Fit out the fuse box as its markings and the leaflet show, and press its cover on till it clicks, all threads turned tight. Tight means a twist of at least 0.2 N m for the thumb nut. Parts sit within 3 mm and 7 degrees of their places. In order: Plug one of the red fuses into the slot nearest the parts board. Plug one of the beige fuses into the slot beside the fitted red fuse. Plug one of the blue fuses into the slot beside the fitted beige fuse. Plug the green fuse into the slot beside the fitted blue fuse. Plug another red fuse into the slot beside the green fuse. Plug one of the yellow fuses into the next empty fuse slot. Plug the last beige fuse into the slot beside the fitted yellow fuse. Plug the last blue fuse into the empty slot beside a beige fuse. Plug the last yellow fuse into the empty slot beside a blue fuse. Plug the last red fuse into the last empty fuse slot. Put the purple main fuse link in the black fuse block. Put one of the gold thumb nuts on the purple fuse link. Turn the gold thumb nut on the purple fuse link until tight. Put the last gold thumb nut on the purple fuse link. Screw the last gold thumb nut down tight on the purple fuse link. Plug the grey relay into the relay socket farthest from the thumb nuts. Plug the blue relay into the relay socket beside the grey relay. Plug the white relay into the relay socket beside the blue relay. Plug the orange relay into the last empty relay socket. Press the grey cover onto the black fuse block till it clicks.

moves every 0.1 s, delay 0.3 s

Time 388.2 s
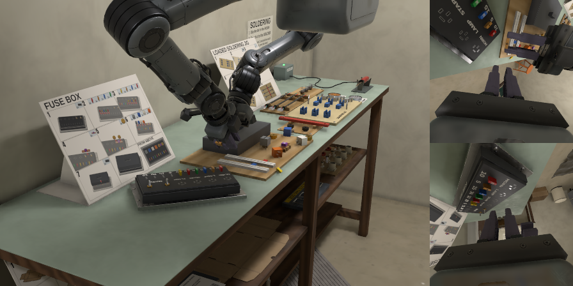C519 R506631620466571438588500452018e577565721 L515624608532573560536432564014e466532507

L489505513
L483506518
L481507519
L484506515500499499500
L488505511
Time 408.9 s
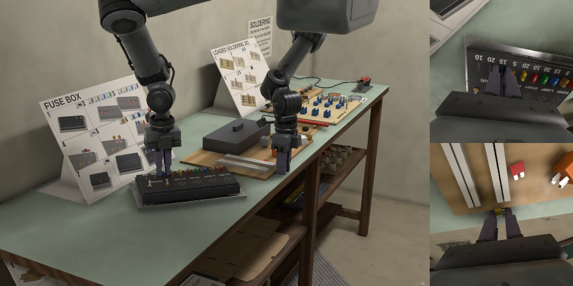C519 R555662650500600500548500588019e580567720 L467649613501600501596499528015e451530559

R500495500 L500494499
R500490500 L500489500
R500488500 L500489500
R500488500 L500492500
R500493500 L500495500
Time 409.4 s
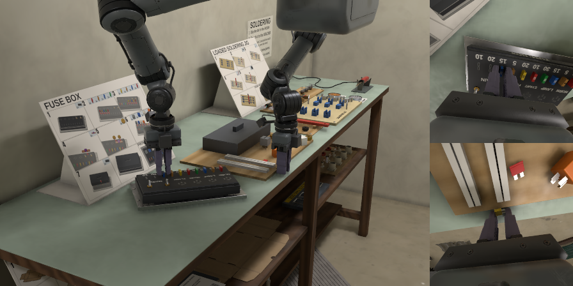C519 R555661650499600500548500588019e581567720 L467648613501600501596499528014e451529558

hold
hold
hold
R497496505 L507495498
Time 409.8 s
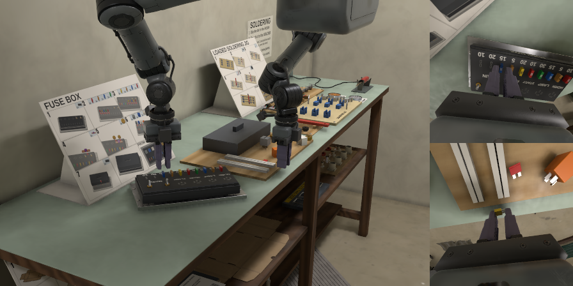C519 R555656650499600500548500588019e580566720 L467644613501600501596499528014e450527557

R493492511 L516489496
R484491522 L527480494
R477493533 L536473492
R472498540 L537471492
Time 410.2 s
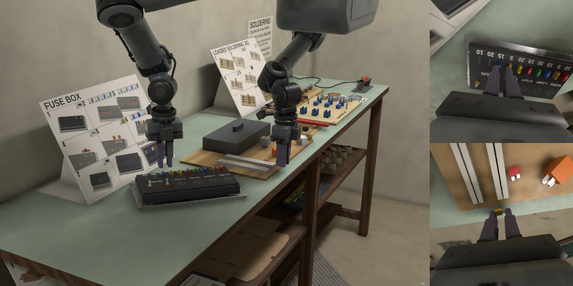C519 R554655651499600500548500588019e580566721 L469642612501600500596499528014e450527557

R470503542 L533475492
R475510535 L522484494499500500500
R482514524501500500500 L511491497
R491514513 L505497499
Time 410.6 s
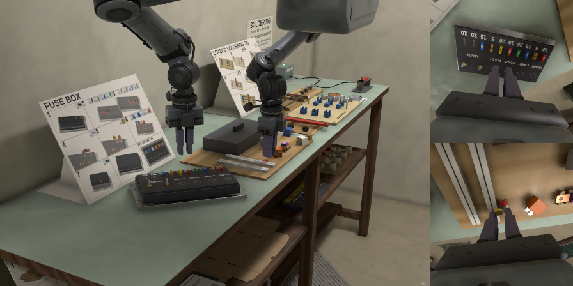C519 R542654668500600500548500588019e580558728 L485630608500600501596499528014e449523555

R496510504
R500506501
R500502500500500500510 L500500500
R500500499500500500509
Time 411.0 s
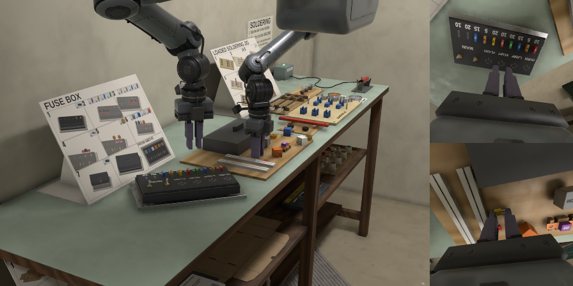C519 R537659675500600501548499588019e579557728 L488627608500600500596500528014e449522556

hold
hold
hold
R500500500
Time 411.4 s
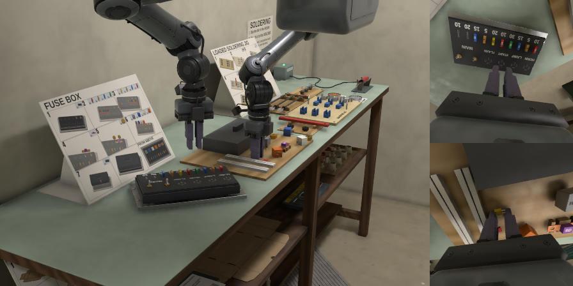C519 R537660675500600501548499588019e579557728 L488627608500600500596500528014e449522556

hold
R500496500500501500500
R500492501500505500500
R499490502500515500500
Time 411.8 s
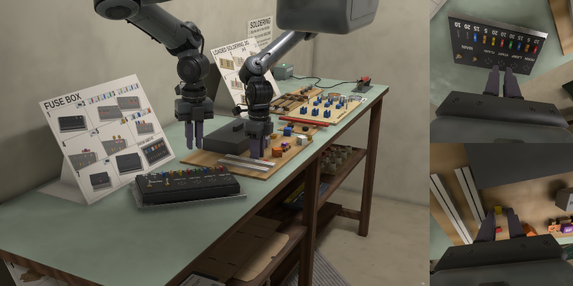C519 R537660675500600501548499588028e579558728 L488627608500600500596500528014e449522556

R500489503499527500500
R500490503499538500500
R499491504500545499500
R499492504500549499500e505502499
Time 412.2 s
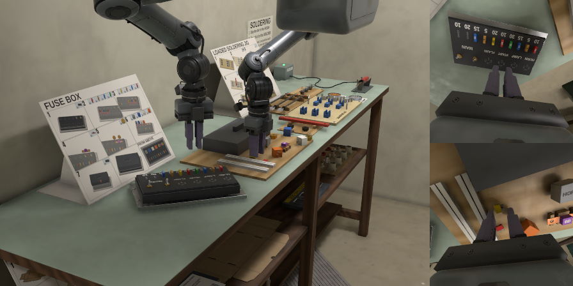C519 R537656675500600501562500579028e580557729 L488627608500600500596500528014e449522556

R498493504500550500500e506501500
R499494505500549500500
R500495504500546500500
R499499503500537500500
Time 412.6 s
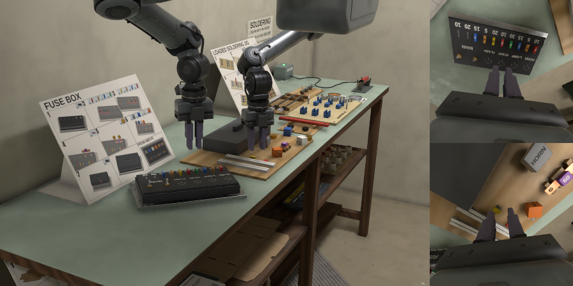C519 R536652677500600500598500521028e584558728 L488627608500600500596500528014e449522556

R499503503500527499500
R500504501500515499500
R500504500500505500500
hold
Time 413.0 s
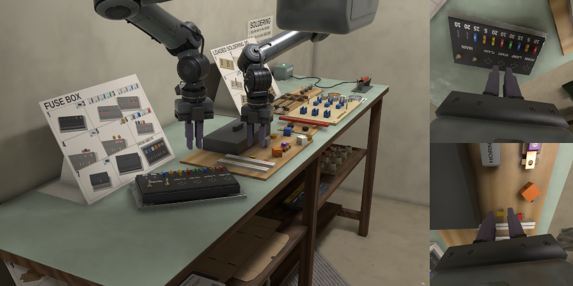C519 R536651679501600500590499457028e587559727 L488627608500600500596500528014e449522556

hold
hold
R499503500500501501500
R499508501
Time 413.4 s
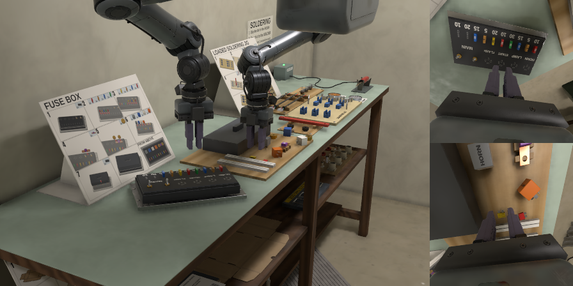C519 R536652679501600500588499452028e588560727 L488627608500600500596500528014e449522556

R499512501500501500500
R499514500500501500500
R499513499
R500509500
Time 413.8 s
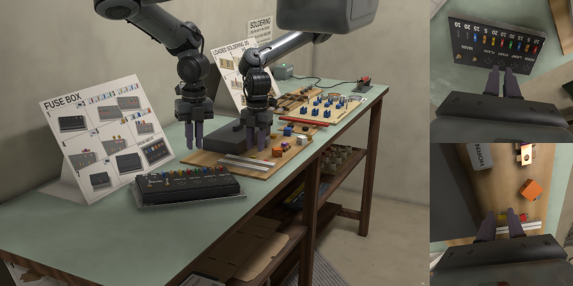C519 R536655679500600500587500451028e588560727 L488627608500600500596500528014e449522556

R500505500
hold
hold
hold
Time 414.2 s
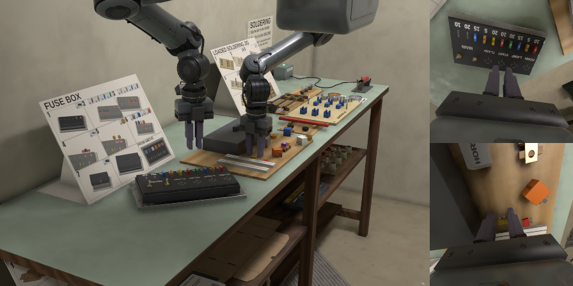C519 R535659679500600500587500451028e588562725 L488627608500600500596500528014e449522556

R500500500500500500487
hold
hold
hold
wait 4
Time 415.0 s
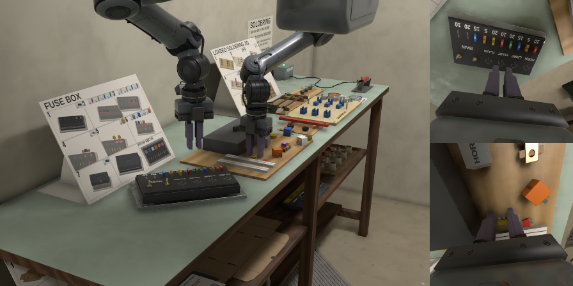C519 R535660679500600500587500451021e588562725 L488627608500600500596500528014e449522556

R500497500500500500496 L503500501501499499500
R500493500 L508499502503498496500
R497487494498502503500 L516498505506496491500
R492481485495505507500 L524498507509493486500
R487476472491508511500 L530498509510491482500
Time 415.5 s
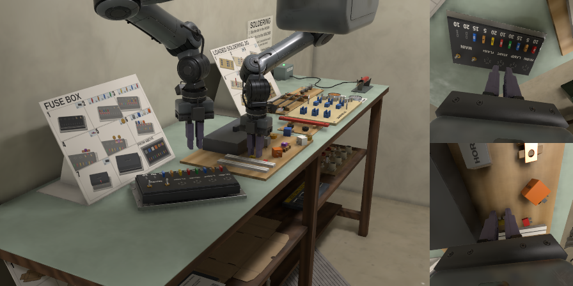C519 R536658679500600500587500451018e588562726 L490627608503600502595497530014e449522554

R482475458487511516500 L533496510511490480500e506511466
R477473451483513519500 L534495510511490478500e508512468
R476472447480514519500 L535495510511490477500e509513470
R475471448479513519500 L531495511510491479500e510515475
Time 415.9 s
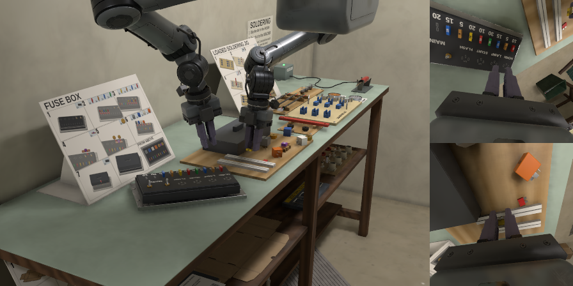C519 R531650670487599491582505443018e592560727 L500626612523596516589473538014e450525545

R476471449479513519500 L527495511508493481500
R480475457481511516500e515510487 L519497511506495485500
R485481469486507511500 L510499509503497491500
R490488482491504507500 L503500507502498496500
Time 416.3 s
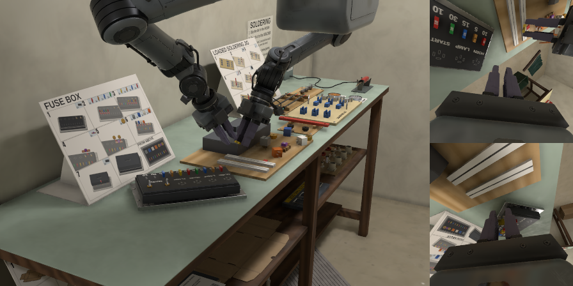C519 R521638647457585469567506426018e602562725 L514624616548581534569442542014e454531533

R496496492
R500500497499501501500
hold
hold
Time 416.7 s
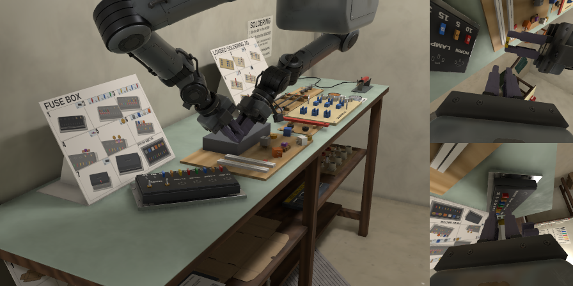C519 R515631635443571459558500419018e607566720 L519623620555573540560432542014e456535531

hold
L497502508
L494505516500501499500
L492506523
L491507524
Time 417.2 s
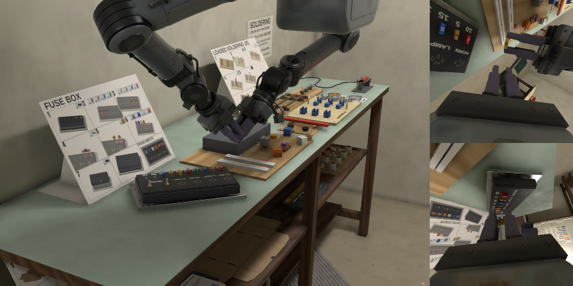C519 R515631635442571459558500418018e607566720 L518623620555573540560432542014e456535531

L493506521
L495505515
L498503508
L499501502500500500486
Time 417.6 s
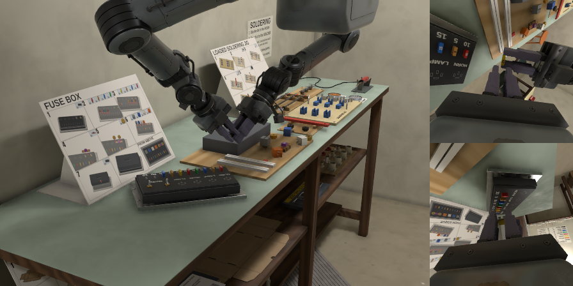C519 R515631635442571459558501418018e607566720 L515626629556573540560431542014e455537539

hold
hold
hold
hold
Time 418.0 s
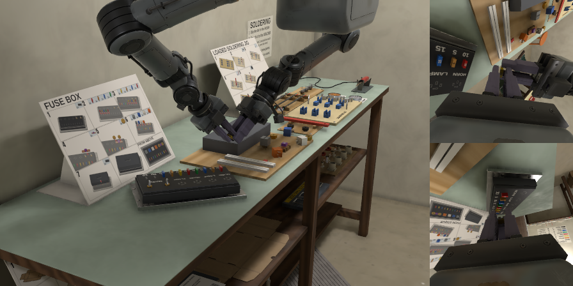C519 R515631635442571459558500418018e607566720 L514627633556573539559431542014e455539543

hold
R500500500500500500510
R500500500500500500509
hold
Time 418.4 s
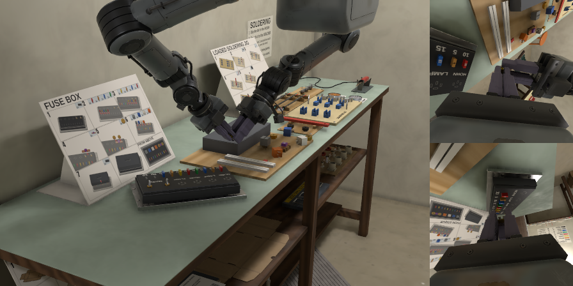C519 R515631635442571459558500419018e607566720 L514627633556573540560431542005e455539543

hold
hold
hold
hold
R503498503500499500500 L497497498
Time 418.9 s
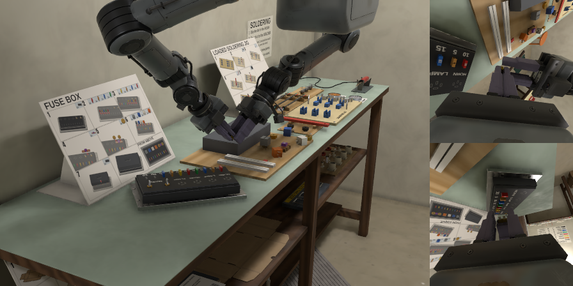C519 R515631635442571459558500418027e607566720 L514627633556573540560431542005e455539543

R506497506502498499500 L492495496499500501500
R512500513506496497500 L481497492498502506500
R517505518511494495500 L468501487496504511500
R521512524515490492500 L456509482493506517500
R523518526518487489500 L447516479491508521500e492479511
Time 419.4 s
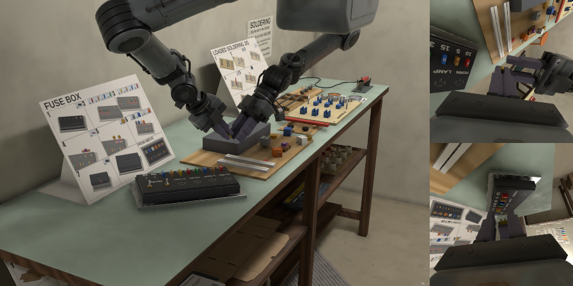C519 R518630638445574461561503421027e608563722 L510626631554575538563434542005e454536542

R523520529519486488500 L443518479490510523500e492479516
R524520530518485488500 L442519477489511524500e494483519
R525519530517484487500 L443519477488511523500e496487522
R526519530516483485500 L446518479488510521500
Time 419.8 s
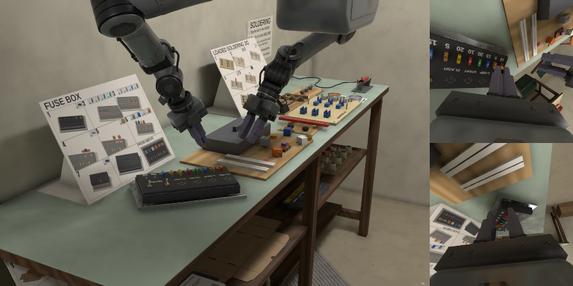C519 R528637649462589473575512434027e605559726 L488632622533592523583460540005e451527545

R524519530515483485500 L456517484490508517500
R522519528513485486500 L469516488492506512500
R519518523510488488500 L484515493495503507500
R514516516507491490500 L495512498
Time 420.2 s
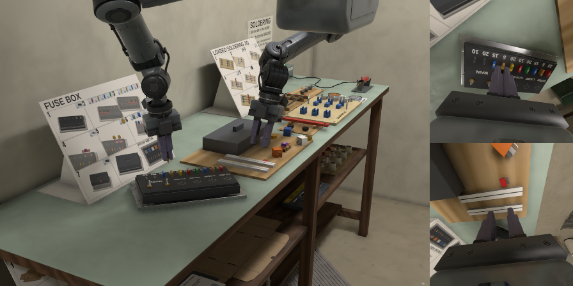C519 R538645662486598489590509458027e597559727 L465640613506600504595493530005e449523554

R507511508504495494500 L500508500
R502506503 L500504500
R501503500
hold
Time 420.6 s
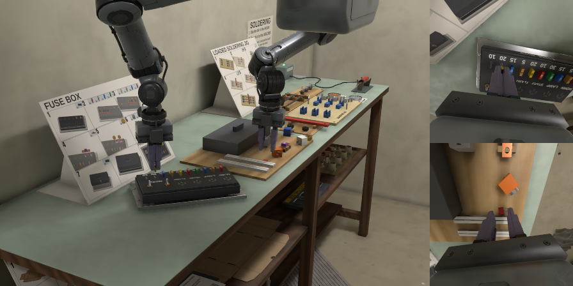C519 R544651669500600499596500471027e591561726 L461645611500600499596501528005e450526557

hold
hold
R500506501501499500500 L500501500500500502500
R500512501 L500502500500500504500
R500515500 L500503500
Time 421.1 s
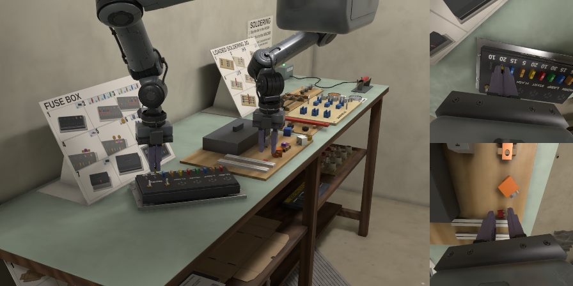C519 R545652669500600499596500471027e591562725 L461645611500600499596500528005e450526557

R500515500 L500504500
R499510500 L500505500
R500506500 L501505499
L500505499
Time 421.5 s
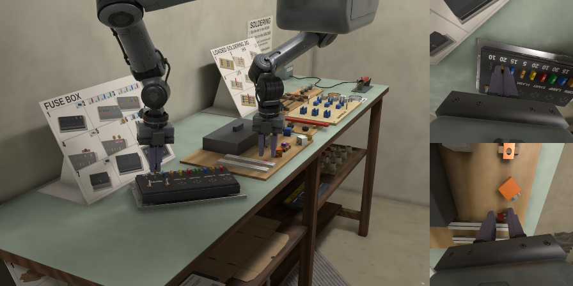C519 R545656670500600500596500472027e591563724 L461646611496600499596504528005e450527558

L500507499
L500508500
L500510500500500501500
hold
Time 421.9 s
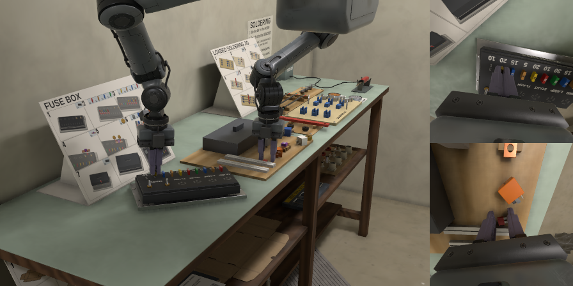C519 R544660670500600500596500472027e592564724 L461647611496600499596504528005e451528558

hold
L500506500
L500501500
hold
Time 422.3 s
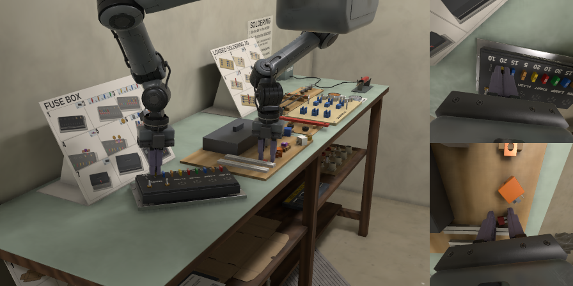C519 R544660670500600500596500472027e592564724 L461648611496600499596504528006e451528559

hold
L500502500
L501504499
L501506499
L501508499499500499500
L501509499
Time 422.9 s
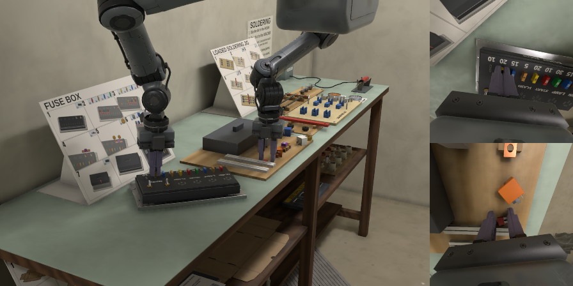C519 R544660670500600500596500472027e592564724 L461649611496600499596504528005e451528559

L501508499500500500500
hold
hold
L500503500
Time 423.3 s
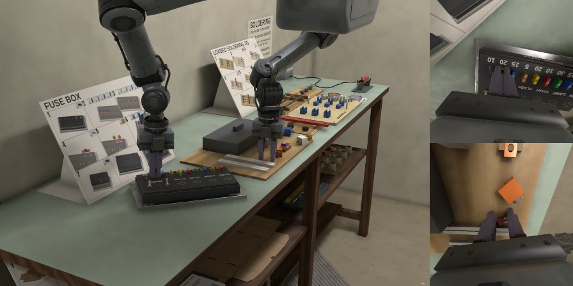C519 R544660670500600500596500472027e592564724 L461650611496600498596504528005e451529559

L500500500
L500499500
hold
hold
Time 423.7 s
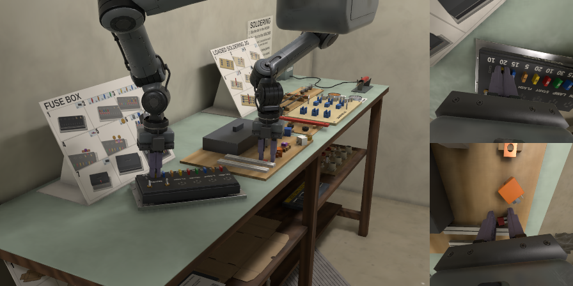C519 R545660670500600500596500472027e592564724 L461650611496600499596504528005e451529559

R500500500500500500488 L500499500500500500510
L500499500500500500509
hold
hold
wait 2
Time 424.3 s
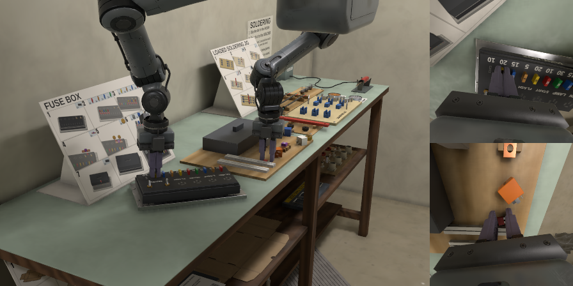C519 R545660670500600500596500472019e592564724 L461650611496600499596504528005e451529559

R499499501 L500498500
R498495503 L500493500
R494493510 L505485499
R488494519e495491508 L512477498
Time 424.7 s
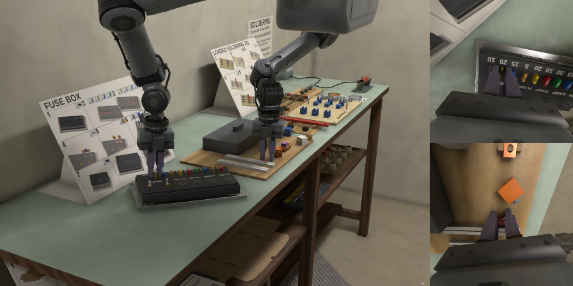C519 R545660670500600500596500472019e592564724 L461649611496600499596504528014e451529559

R486499523e494491508 L524472497500500499500
R487504521 L537470496500500498500e496485496
R492506513 L545472494500500498500e497488500
R497505506 L546475494500500498500e498493502
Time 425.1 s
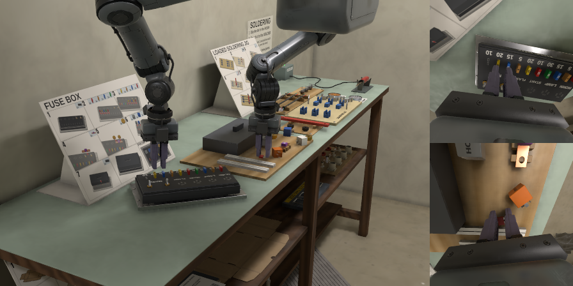C519 R540657677500600500596500472019e590560727 L467640610497600499596503528014e450524556

R500503501 L537480495500500498500e500496506
L524488497
R500501500500500500510 L513494499500500499500
R500500500500500500509
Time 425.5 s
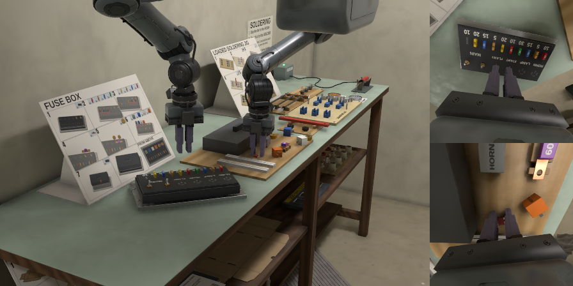C519 R538659680500600500596500472019e589560727 L484629608499600500596501528014e449521556

hold
hold
hold
hold
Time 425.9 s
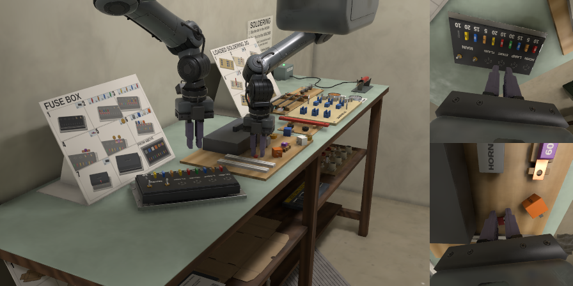C519 R538659680500600500596500472021e589560727 L488627608500600500596500528014e449520558

R500499500500499500500
R500495500500497500500
R500491499500489500500
R500489498500478500500
R501489497500467500500
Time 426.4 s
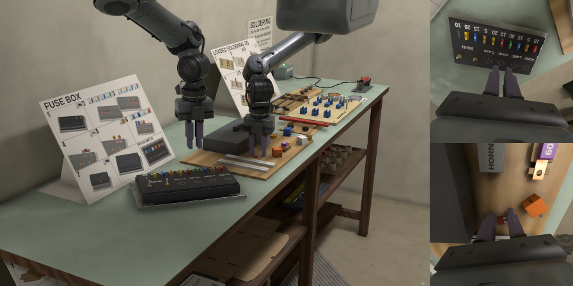C519 R538659680500600500596500473028e589560727 L488627608500600500596500528014e449520558

R502490496500457500500
R503492496500452500500
R503493495500450500500
R502493496500451500500
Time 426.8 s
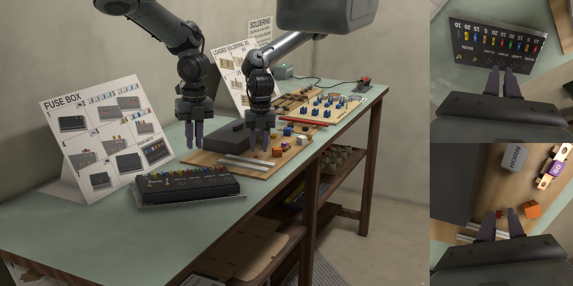C519 R538654679500600500599500513028e588558729 L488627608500600500596500528014e449520558

R501493495500452500500
R501496496500459500500e490493503
R502501497500470500500e492495502
R501504499500481500500
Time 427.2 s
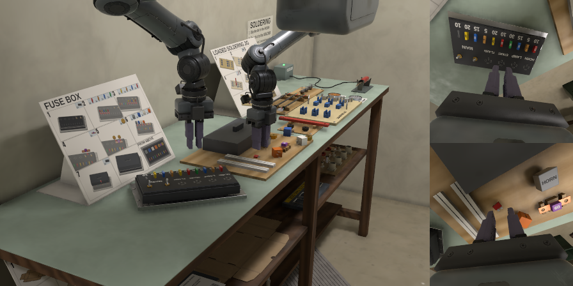C519 R539651677500600500557500582028e584554731 L488627608500600500596500528014e449520558

R500504499
R500503499500498500500
hold
hold
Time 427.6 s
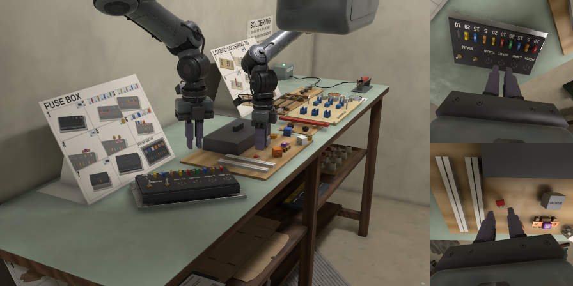C519 R540652676500600500529500596028e581553732 L488627608500600500596500528014e449520558

hold
R500503501
R501508501500501500500
R501512501
R500514500
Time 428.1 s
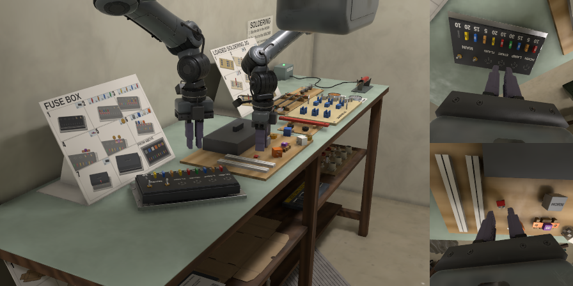C519 R540653676500600500528500596028e582553732 L488627608500600500596500528014e449520558

R500513500
R500509500
R500505500
hold
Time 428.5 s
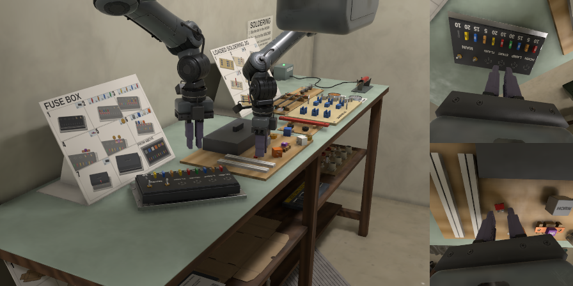C519 R540658676500600500529500596028e582555730 L488627608500600500596500528014e449520558

hold
hold
R500500501500500500486
hold
R500500500
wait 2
